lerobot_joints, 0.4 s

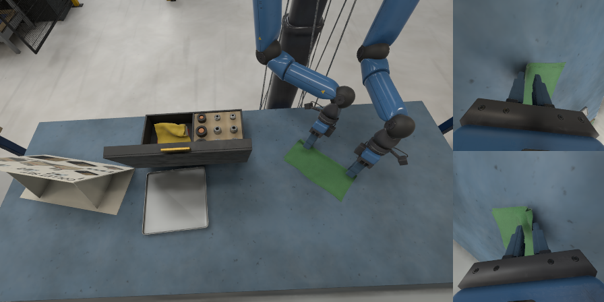R joints -50 3 89 -25 -92 -1, 396 11 28, 32 -27 -91, -69 59 -42, 20. L joints 0 2 91 17 -74 -133, 517 156 29, 32 -28 -91, 69 -59 42, 20. Torso joints 801. Base. Camera 824 -289 788, -46 -5 -89, -3 100 -4
{"right_j1.pos": -49.6, "right_j2.pos": 3.5, "right_j3.pos": 88.8, "right_j4.pos": -25.0, "right_j5.pos": -92.1, "right_j6.pos": -1.0, "right_grip.pos": 22, "left_j1.pos": 0.4, "left_j2.pos": 1.5, "left_j3.pos": 91.1, "left_j4.pos": 17.0, "left_j5.pos": -74.0, "left_j6.pos": -132.7, "left_grip.pos": 22, "t1.pos": 801.4, "forward.pos": 0.0, "left.pos": 0.0, "turn_left.pos": 0.0}

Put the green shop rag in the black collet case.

{"right_j1.pos": -50.9, "right_j2.pos": 3.2, "right_j3.pos": 90.1, "right_j4.pos": -25.0, "right_j5.pos": -93.6, "right_j6.pos": -0.3, "right_grip.pos": 22, "left_j1.pos": 0.7, "left_j2.pos": 0.5, "left_j3.pos": 93.5, "left_j4.pos": 16.5, "left_j5.pos": -75.3, "left_j6.pos": -132.7, "left_grip.pos": 22, "t1.pos": 801.5, "forward.pos": 0.0, "left.pos": 0.1, "turn_left.pos": 0.0}
